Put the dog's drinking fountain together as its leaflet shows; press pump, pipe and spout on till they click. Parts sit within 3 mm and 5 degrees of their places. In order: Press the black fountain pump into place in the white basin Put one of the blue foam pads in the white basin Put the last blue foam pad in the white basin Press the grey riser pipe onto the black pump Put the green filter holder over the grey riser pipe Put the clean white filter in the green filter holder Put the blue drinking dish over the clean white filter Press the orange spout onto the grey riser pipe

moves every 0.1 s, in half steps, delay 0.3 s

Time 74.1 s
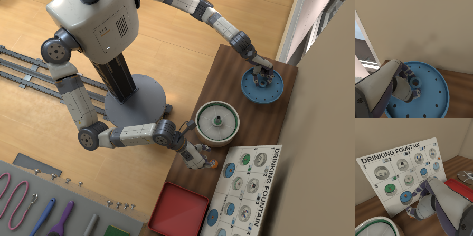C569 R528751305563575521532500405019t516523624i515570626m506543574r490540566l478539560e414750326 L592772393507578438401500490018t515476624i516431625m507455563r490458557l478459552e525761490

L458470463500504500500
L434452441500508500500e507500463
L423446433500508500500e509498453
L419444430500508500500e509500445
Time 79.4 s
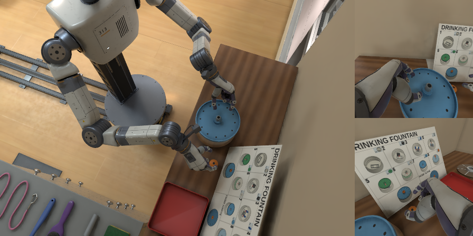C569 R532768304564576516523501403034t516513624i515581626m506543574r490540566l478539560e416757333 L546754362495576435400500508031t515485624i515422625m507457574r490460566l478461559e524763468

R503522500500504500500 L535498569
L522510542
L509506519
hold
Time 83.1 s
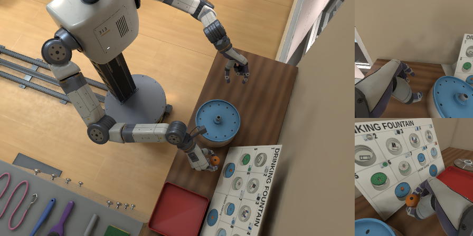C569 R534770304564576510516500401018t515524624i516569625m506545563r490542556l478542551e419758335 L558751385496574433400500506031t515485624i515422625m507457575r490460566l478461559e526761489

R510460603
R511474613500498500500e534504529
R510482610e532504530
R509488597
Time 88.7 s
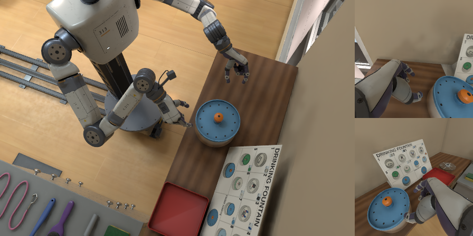C569 R507739342563577511517501401043t515507624i515586625m506544574r490540566l479539560e416755331 L558751385496574433400500506031t515485624i515422625m507457575r490460566l478461559e526761489

hold
hold
hold
hold
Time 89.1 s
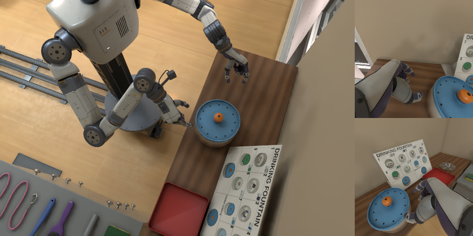C569 R507739342563577511517501401043t515507624i515586625m506544574r490540566l479539560e416755331 L558751385496574433400500506031t515485624i515422625m507457575r490460566l478461559e526761489

hold
hold
hold
hold
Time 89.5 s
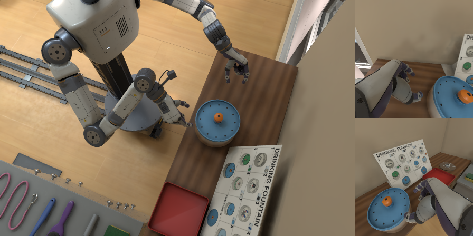C569 R507739342563577511517501401043t515507624i515586625m506544574r490540566l479539560e416755331 L558751385496574433400500506031t515485624i515422625m507457575r490460566l478461559e526761489

done
